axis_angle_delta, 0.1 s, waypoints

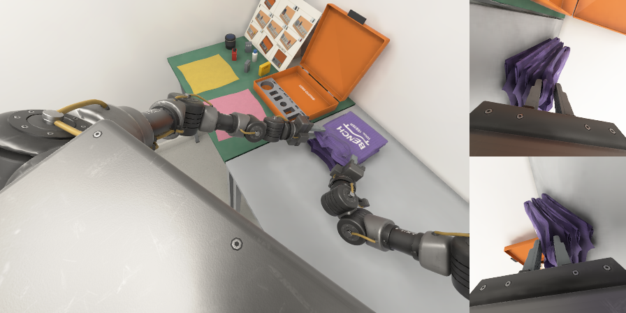R 637 -74 84, 95 4 -30, -30 12 -95, 24. L 690 69 84, 69 -66 -30, 30 -12 95, 25. Base. Camera 104 40 715, 42 31 -86, 59 -81 0

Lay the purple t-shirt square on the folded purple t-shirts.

right position: 0.0 0.0 -0.1; rotation: 0.05 0.87 0.49 0.5; gripper: 2.5
left position: 0.0 0.0 -0.1; rotation: 0.24 0.97 -0.06 0.3; gripper: 2.5
base: 0.0 0.0 0.0
